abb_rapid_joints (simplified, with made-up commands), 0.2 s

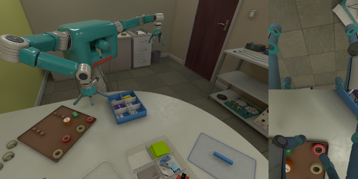R joints 80 85 -96 119 99 -63 78, 355 -349 116, -12 12 -99, 83 -54 -16, 37, tips 0 -25 123, 93 0 112, 0 25 123, -95 0 110. L joints 36 94 -20 113 101 -99 123, 364 455 275, 0 0 -100, 0 -100 0, 126, tips 0 73 123, 73 0 123, 0 -73 123, -73 0 123. Torso joints 424. Base. Camera 937 -741 645, -47 68 -56, 82 57 0
T_ROB_R: MoveAbsJ [79.5,84.9,-96.4,119.1,99.1,-62.9,78.3], v10, fine, tool0;
T_ROB_R: g_MoveTo 36.6;
T_ROB_R: Set_thumb [0.0,-25.3,123.0];
T_ROB_R: Set_index [92.5,0.0,111.8];
T_ROB_R: Set_middle [0.0,24.6,123.0];
T_ROB_R: Set_ring [-95.2,0.0,109.5];
T_ROB_L: MoveAbsJ [36.1,94.1,-19.6,113.3,101.0,-99.5,122.8], v10, fine, tool0;
T_ROB_L: g_MoveTo 126.1;
T_ROB_L: Set_thumb [0.0,72.7,123.1];
T_ROB_L: Set_index [72.8,0.0,123.1];
T_ROB_L: Set_middle [0.0,-72.7,123.1];
T_ROB_L: Set_ring [-72.8,0.0,123.1];
Set_torso [424.4];
Set_base [0.0,0.0,0.0];

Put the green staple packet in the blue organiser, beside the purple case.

T_ROB_R: MoveAbsJ [79.0,90.5,-97.9,124.7,94.7,-61.7,96.5], v200, fine, tool0;
T_ROB_R: g_MoveTo 36.8;
T_ROB_R: Set_index [96.2,0.0,108.4];
T_ROB_R: Set_middle [0.0,24.9,123.1];
T_ROB_R: Set_ring [-96.2,0.0,108.8];
T_ROB_L: MoveAbsJ [36.1,94.2,-19.5,113.2,101.1,-99.5,122.8], v10, fine, tool0;
